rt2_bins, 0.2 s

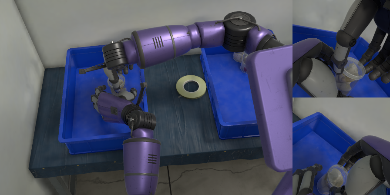R 964 -146 896, 1 0 -100, 74 -67 1, 74, tips 26 33 217, 37 135 220, 7 132 219, -22 128 213, -48 132 191. L 959 -139 827, 49 -68 -54, -81 -59 0, 115, tips 26 -11 217, 37 -152 219, 6 -153 219, -22 -153 213, -48 -157 191. Camera 157 472 2017, 44 -44 -78, -76 -65 -6

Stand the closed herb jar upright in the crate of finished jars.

0 128 127 138 128 128 128 166 128 128 128 128 128 128 128 128 128 128 128 128 128 128 128 128 128 128 128 128 128 80 128 128 128 128 128 128 128 128 128 128 128 128 128 128 128
